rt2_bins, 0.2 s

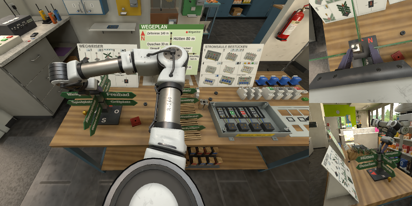R 709 297 1032, 56 -1 -83, -1 -100 0, 47. Base. Camera 247 -1 1463, 65 -1 -76, -2 -100 0

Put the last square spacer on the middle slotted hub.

0 128 128 128 128 128 128 113 128 128 128
